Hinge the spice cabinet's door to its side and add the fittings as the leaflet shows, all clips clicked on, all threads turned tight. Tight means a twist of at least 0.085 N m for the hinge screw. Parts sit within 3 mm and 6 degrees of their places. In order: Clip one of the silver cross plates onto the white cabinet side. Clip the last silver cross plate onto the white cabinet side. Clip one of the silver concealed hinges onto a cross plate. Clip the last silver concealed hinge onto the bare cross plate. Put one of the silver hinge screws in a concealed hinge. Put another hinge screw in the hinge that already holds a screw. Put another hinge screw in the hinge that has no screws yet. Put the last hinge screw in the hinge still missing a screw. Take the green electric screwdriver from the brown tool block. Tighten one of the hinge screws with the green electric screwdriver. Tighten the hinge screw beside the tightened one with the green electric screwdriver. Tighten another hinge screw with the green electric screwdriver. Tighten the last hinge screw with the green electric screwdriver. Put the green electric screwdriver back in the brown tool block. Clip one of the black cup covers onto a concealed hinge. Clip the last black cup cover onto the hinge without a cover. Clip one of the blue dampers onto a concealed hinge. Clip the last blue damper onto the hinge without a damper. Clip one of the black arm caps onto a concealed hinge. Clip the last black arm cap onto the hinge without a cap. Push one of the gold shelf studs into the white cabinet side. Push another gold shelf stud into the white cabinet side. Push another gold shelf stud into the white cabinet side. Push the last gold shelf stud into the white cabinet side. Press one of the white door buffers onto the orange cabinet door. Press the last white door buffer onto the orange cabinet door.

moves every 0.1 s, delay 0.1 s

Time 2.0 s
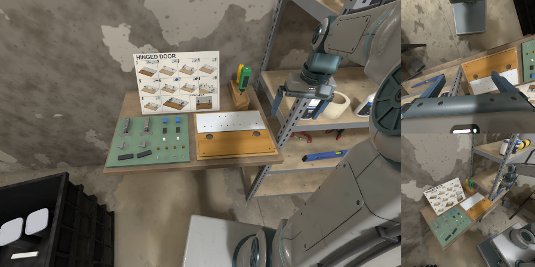C550 R569599353500600500401500515110e545518271

hold
R500500499
R500500498 B502500500
R500500496 B504500500
R499500495 B505500500
R499500494 B507500500
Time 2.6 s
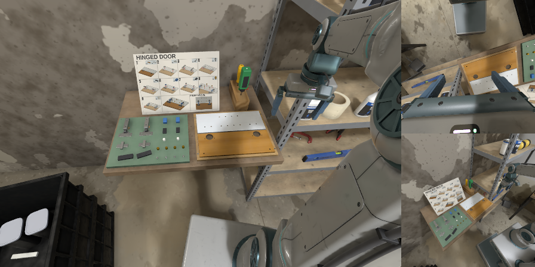C550 R569599352500600500401500515110e544518271

R498499491 B508500500
R499500490 B510500500
R499500489 B512500500
R498500487 B513500500
